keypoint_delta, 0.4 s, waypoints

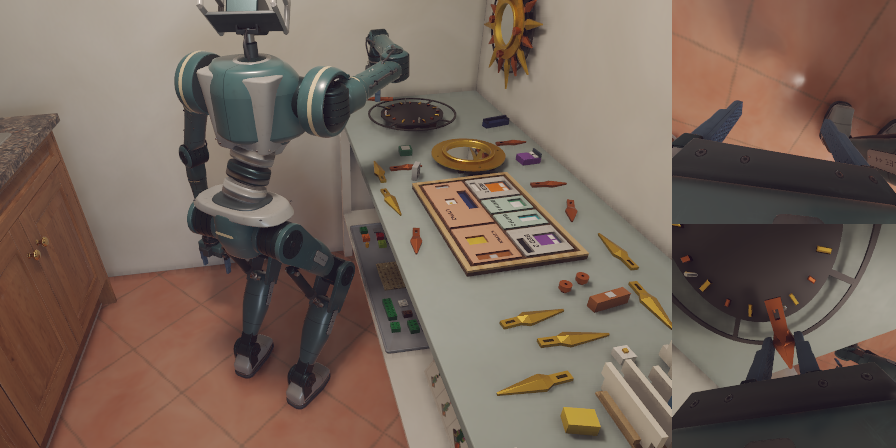R 132 628 1787, 0 100 1, -8 1 -100, 29. L -532 1237 1572, -1 100 0, 87 1 -49, 110. Base. Camera 1532, -2 56 83, 100 4 0

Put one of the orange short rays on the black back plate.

R501500499499500491500500511 L500500500500500500500499500 B503502505
